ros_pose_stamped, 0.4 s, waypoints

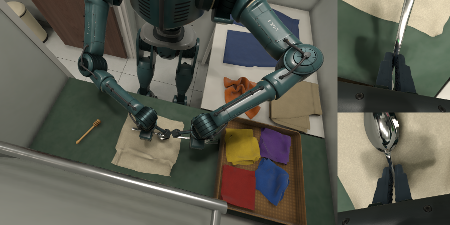R 476 6 811, 1 0 -100, 100 -5 1, 6. L 485 197 875, -1 0 -100, -100 -4 1, 7. Base. Camera 638 89 1530, -36 -2 -93, -17 99 5
right_pose: {position: {x: 0.4761, y: 0.0057, z: 0.8109}, orientation: {x: 0.726, y: 0.687, z: 0.002, w: 0.004}}
right_gripper: {position: 0.0061}
left_pose: {position: {x: 0.4849, y: 0.1974, z: 0.8746}, orientation: {x: 0.721, y: -0.693, z: -0.006, w: 0.002}}
left_gripper: {position: 0.0068}
base: {forward: 0.0000, left: 0.0000, turn_left: 0.000}

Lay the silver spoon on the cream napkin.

right_pose: {position: {x: 0.4760, y: 0.0063, z: 0.8021}, orientation: {x: 0.727, y: 0.687, z: 0.003, w: 0.003}}
right_gripper: {position: 0.0000}
left_pose: {position: {x: 0.4871, y: 0.1958, z: 0.8729}, orientation: {x: 0.686, y: -0.728, z: -0.006, w: 0.002}}
left_gripper: {position: 0.0000}
base: {forward: 0.0000, left: -0.0001, turn_left: 0.000}
